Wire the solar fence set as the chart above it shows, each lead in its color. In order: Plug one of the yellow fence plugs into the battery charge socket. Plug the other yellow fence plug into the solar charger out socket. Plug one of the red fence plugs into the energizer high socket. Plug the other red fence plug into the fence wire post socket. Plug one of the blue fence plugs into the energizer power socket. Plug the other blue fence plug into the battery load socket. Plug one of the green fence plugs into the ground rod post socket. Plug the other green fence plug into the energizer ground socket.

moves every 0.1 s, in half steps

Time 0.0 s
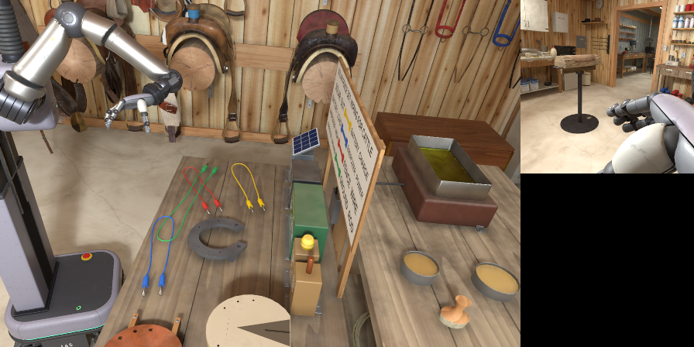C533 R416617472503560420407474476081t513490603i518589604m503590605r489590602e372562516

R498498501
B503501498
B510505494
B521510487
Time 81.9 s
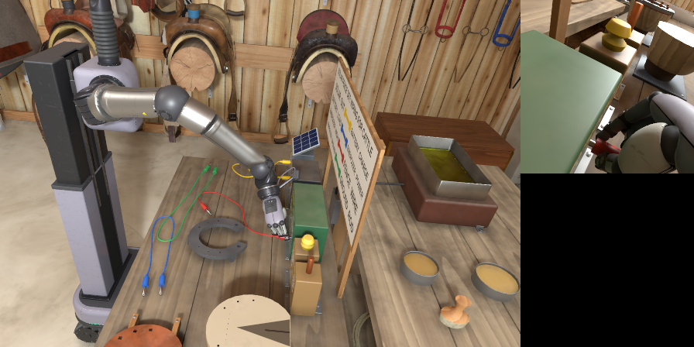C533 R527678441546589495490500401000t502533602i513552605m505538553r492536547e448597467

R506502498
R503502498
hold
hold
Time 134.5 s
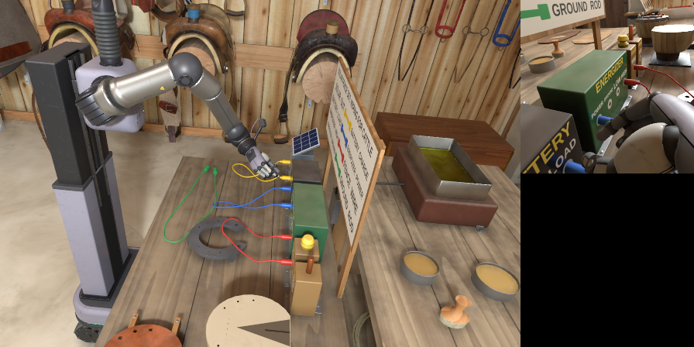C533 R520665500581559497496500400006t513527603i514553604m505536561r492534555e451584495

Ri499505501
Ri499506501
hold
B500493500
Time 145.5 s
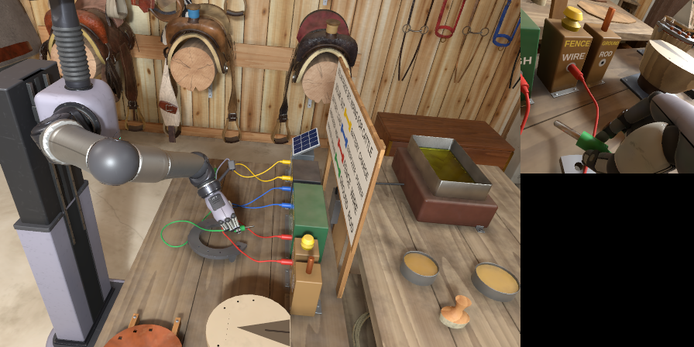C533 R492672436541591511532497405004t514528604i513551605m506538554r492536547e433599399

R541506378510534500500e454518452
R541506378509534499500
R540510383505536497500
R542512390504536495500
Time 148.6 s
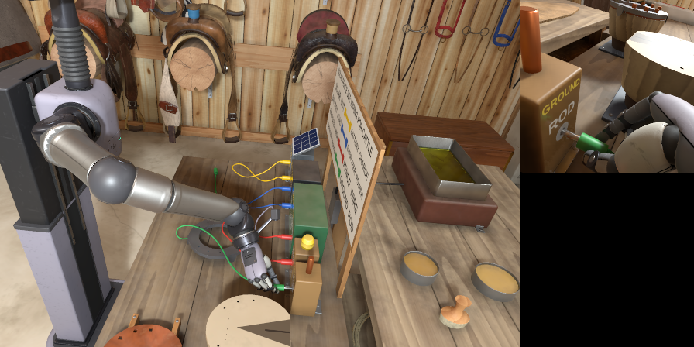C533 R517679397563578496494500400004t513528604i513551605m506538554r492536547e433608396

R492504503495500435500
R495504503496500453500
hold
hold
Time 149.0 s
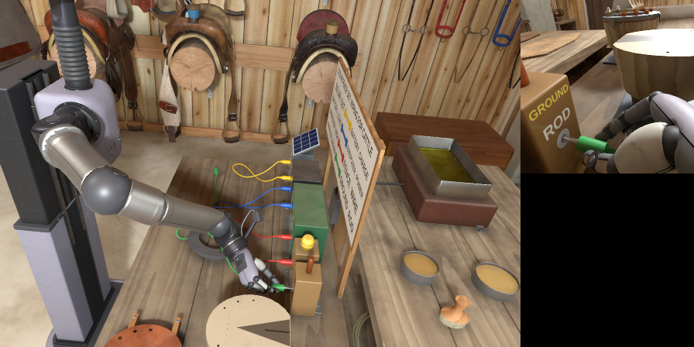C533 R517679397580559495494500400004t513528604i513551605m506538554r492536547e430612393

R498498501500500497500
hold
hold
R502498503t501509498i501491497r500500501
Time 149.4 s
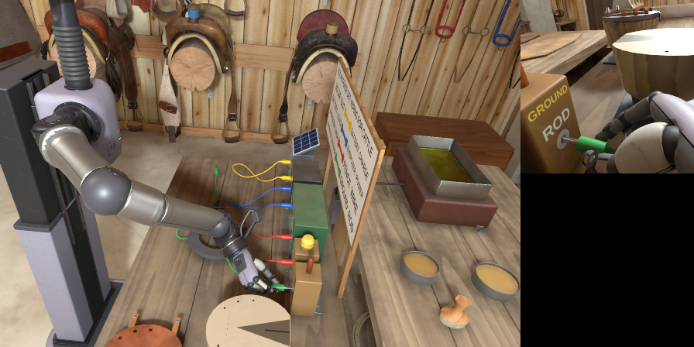C533 R517679397581559495494500400004t513528604i513551605m506538554r492536547e430612393

R506498505t502516495i503484494
R512500506t503521492i504479491
R516500506t502524490i505476489r500500499
R521500502t503528487i506472486m500500499
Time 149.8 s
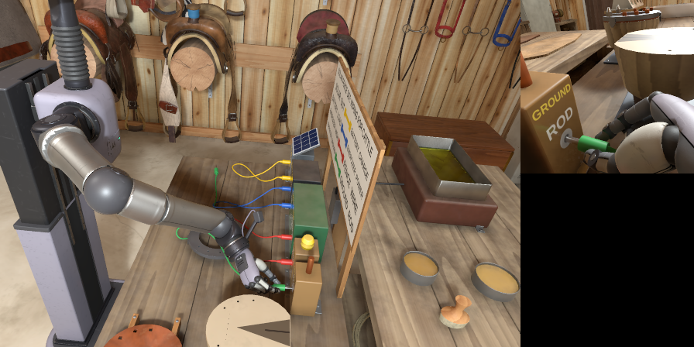C533 R518679397581559495494500400002t513529604i513550605m506538554r492536548e431612394

R524498503t504532483i507469482r500501499
R526500501t505535480i508465478
R527500503t506538476i509462474
R528500502t507541472i510459470
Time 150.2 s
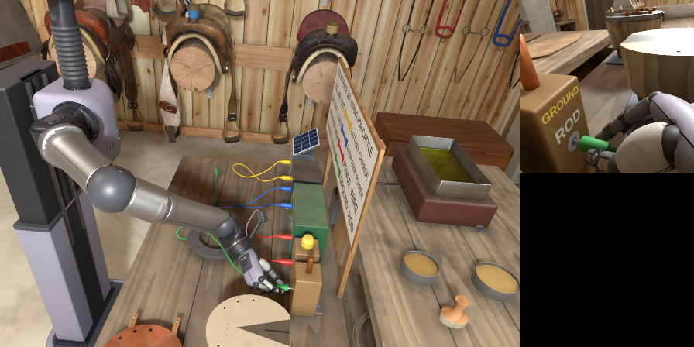C533 R520679397581559495493500400001t512531604i513551605m506538553r492536547e433613395

R533500501
R533502501i510459469
R530502501
R526502501
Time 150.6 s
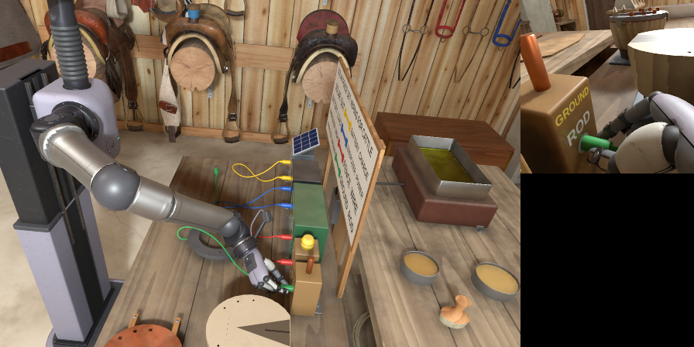C533 R523679398581559495493500400000t511532603i513552605m506538553r492536547e434613397

R524502500
R516502498
R510500497
R509500496
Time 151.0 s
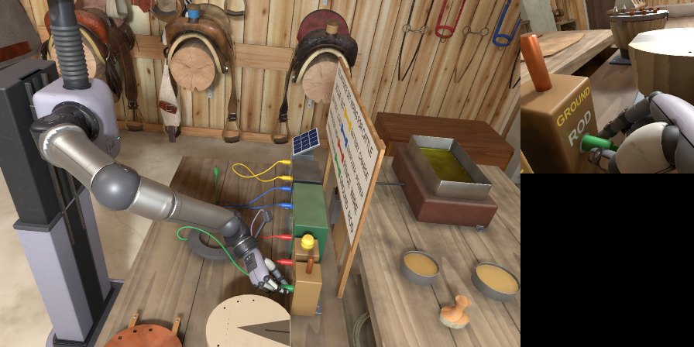C533 R523678398581559495494500400000t511532603i513553605m506538553r492537547e434613397

hold
R510500497
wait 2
Rt508535477i509460474
Rt505519491i505475489m500500503r500498503
Rt502496500i501498499m500499505r500499505
Rt502488501i500507500m499499508r500497506
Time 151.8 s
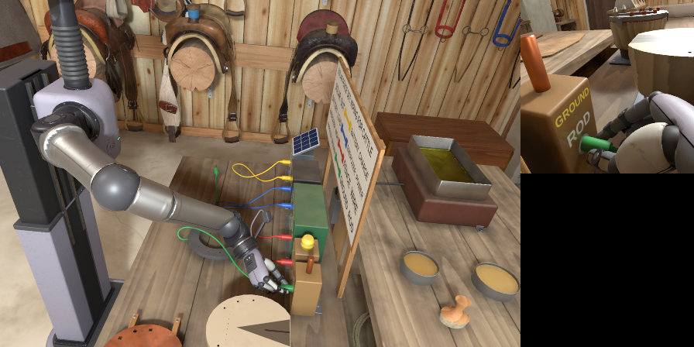C533 R523678397581559495494500400002t511530603i513552605m506537555r492535550e434613397

Rt502488501i500509500r500498507
Rt502489501m500500504r500499506
Rt500496501i499503501m500500502r500500505
Rr500501504
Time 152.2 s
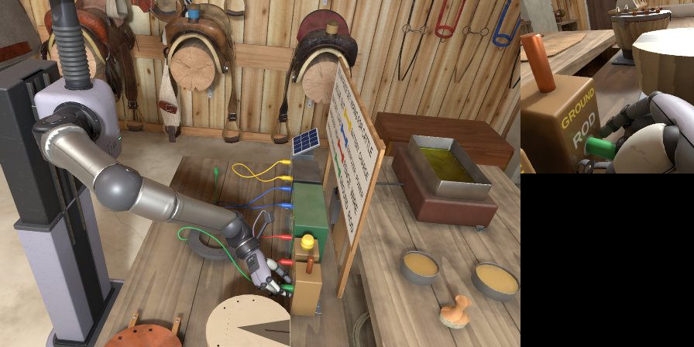C533 R524678397581559495494500400018t513518604i513560605m505537562r492533556e434613397

Rt500502500i500499500
hold
R497492502t500501500
R489476505r499501501
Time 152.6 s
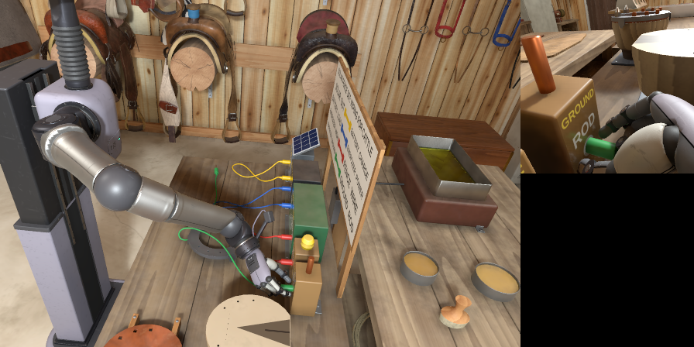C533 R524678397581559495494500400016t513519605i513560605m505536562r492534557e434613397

R475458520498498501500r499501500
R459440546498498504500r500500499
R449440573494494509500r500500498e480468485
R448450593488488514500
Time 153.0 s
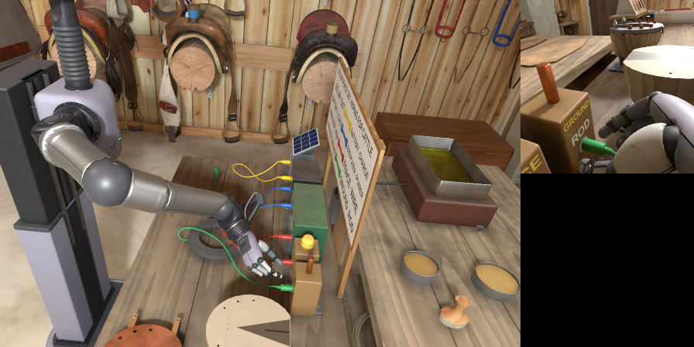C533 R517669405579561496496498400016t513519605i513560605m505536562r491534556e431608394

R451468601482480520500r500500499
R458480600479474525500
R462490598478470528500
R463496597478470528500
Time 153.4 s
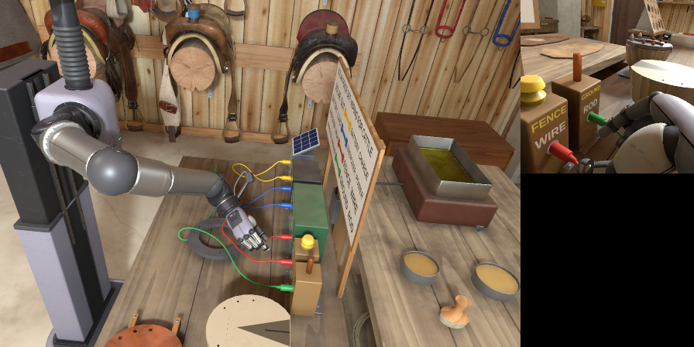C533 R509666422570571499512486402016t513519605i513560605m505536562r491534556e433603397

R465498596480470527500
R466498598481468528500
R466498598482466527500
R466500598484466526500
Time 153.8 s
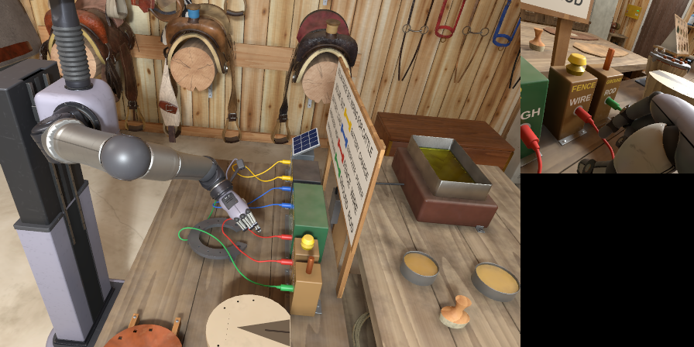C533 R503667439557582502534479408016t513519605i513560605m505536562r491534556e437599403

R464500599485466523500e525486539
R466500600486464522500
R466500600488462521500
R466500600489462520500
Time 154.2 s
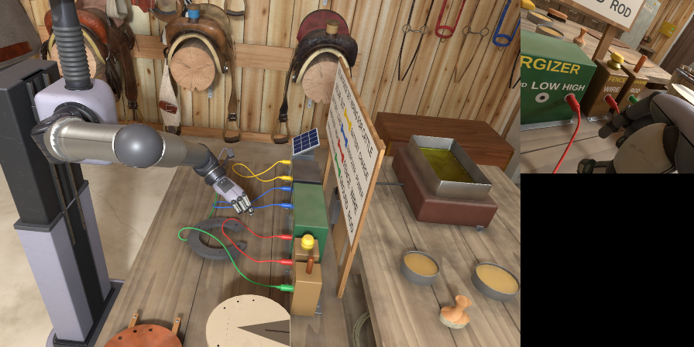C533 R497667455545589506555477420016t513519605i513560605m505536562r491534556e442596410

R466500600492460516500
R464502601493460515500
R463502600496460512500
R463502600499458513500e515498536
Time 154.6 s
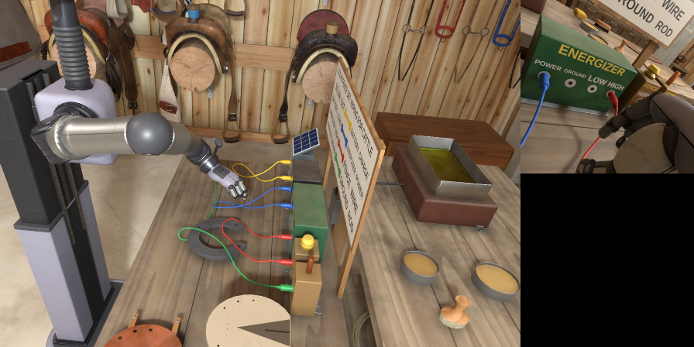C533 R490668473535593512574480436016t513519605i513560605m505536562r491534556e445594419

R464502599502458513500
R466504598505458514500
R467504595506460513500
R465504596509460513500
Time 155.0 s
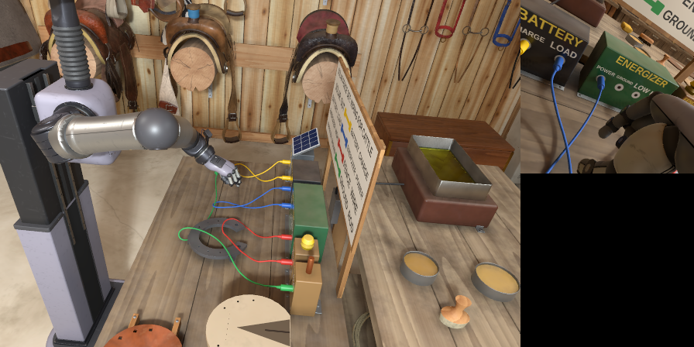C533 R484669489524595521589488456016t513519605i513560605m505536562r491534556e447594424

R465504596511458512500
R467504595511458512500e511514526
R468508594511458509500
R468510594513458508500
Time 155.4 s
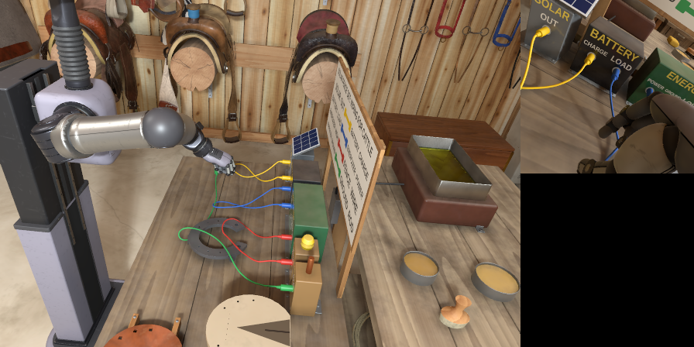C533 R478670506511594532598496478016t513519605i513560605m505536562r491534556e449595429

R467512592515458507500
R467516592516458506500
R469522588515458504500
R471530587516462501500
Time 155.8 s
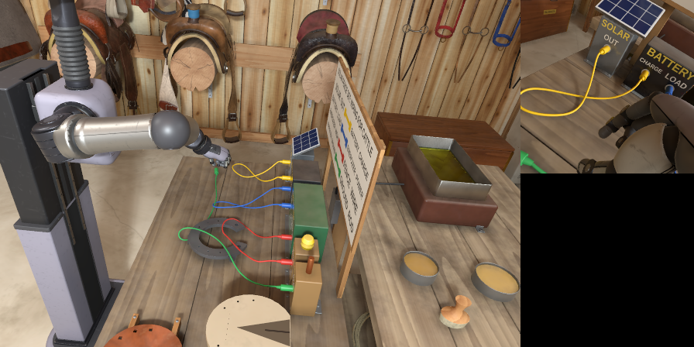C533 R472673522499591541600500503016t513519605i513560605m505536562r491534556e452599435

R476536576513470501500e514548537
R480540558508482501500e511548534
R487532536
R493520517
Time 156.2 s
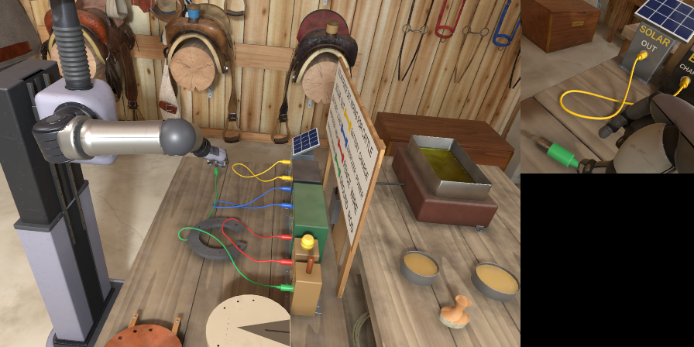C533 R469679531493589545599500514016t513519605i513560605m505536562r491534556e454606441

R497506507502500499500
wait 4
R500500500
hold
hold
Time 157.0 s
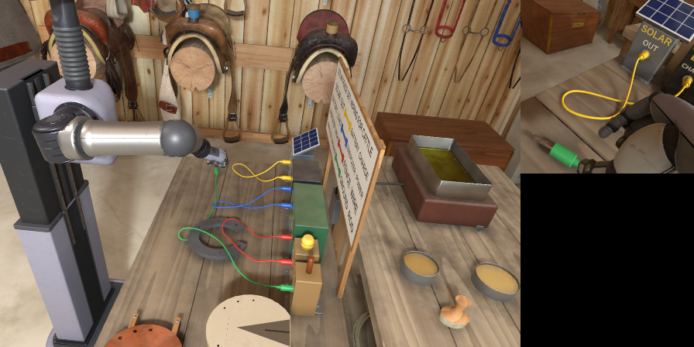C533 R469680532494589545599500514016t513519605i513560605m505536562r491534556e454608441

R500508503
R499518508
R496530515
R498534521
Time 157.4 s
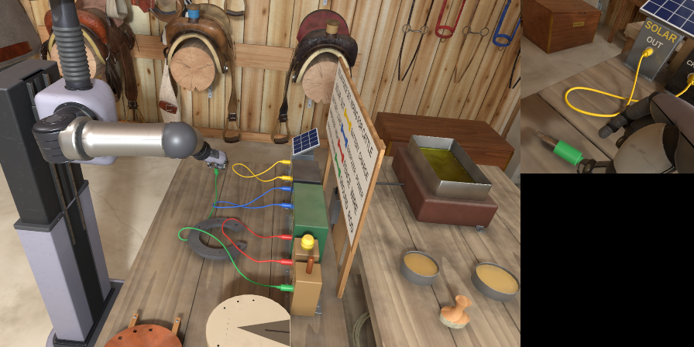C533 R469683533494589545599500514016t513519605i513560605m505536562r491534556e454609443

R496538522
R496536522
R496534518
R498528514
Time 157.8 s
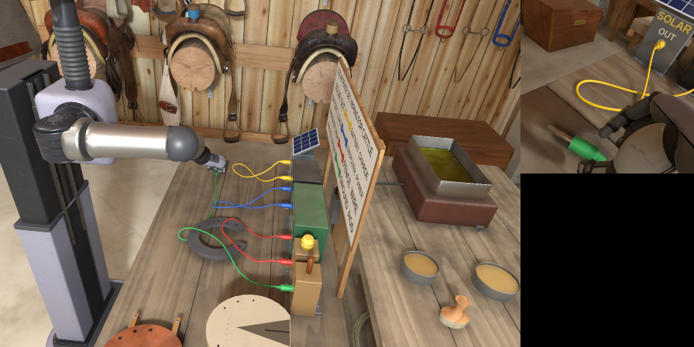C533 R468689537494589545599500514016t513519605i513560605m505536562r491534556e454614447

R499522508
R499514506
R498508501
hold
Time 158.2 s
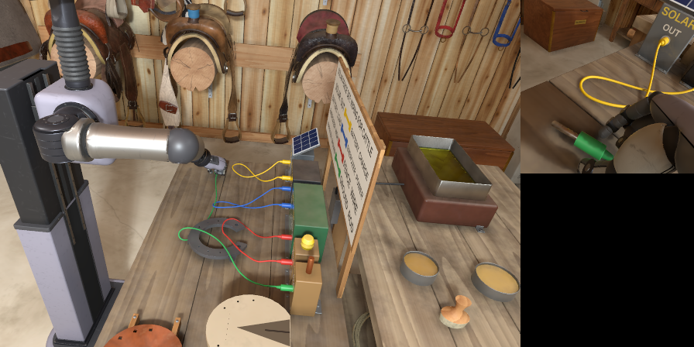C533 R468691537494589545599500514016t513520605i513560605m505536562r491534556e454617449

Rt499500500
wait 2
R500504503t499505500i500496500
R498504504500502500500
Ri500495500
Rt499505500i500495500
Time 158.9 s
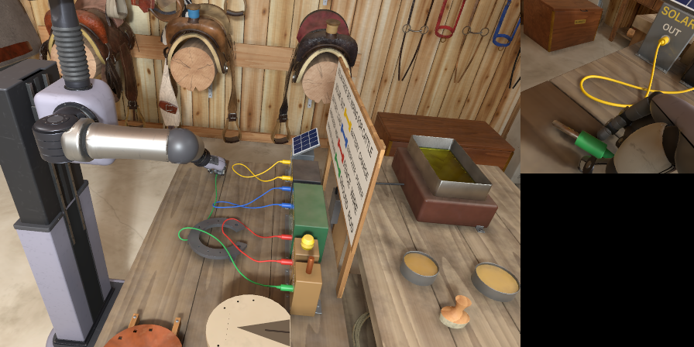C533 R468691537494589545599500513011t514522605i513556605m505536562r491534556e454617449

Rt499505500i500495500
R501504502t499505500i500495500
Rt499506499i500495500
Rt499507499i501495500
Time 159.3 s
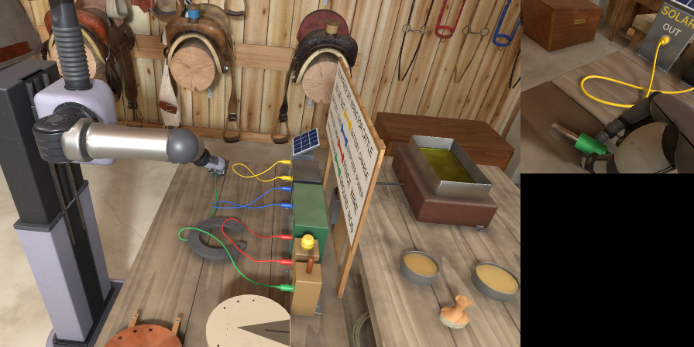C533 R468691538494589546599500513006t514525605i513551606m505537562r491534556e454617449

Rt498503499i500498499
R501502502t499508498i501493498m500500499r500500499
R502486499t500514495i502488495m500500497r500500497
R505466494499502498500t500518494i503484494
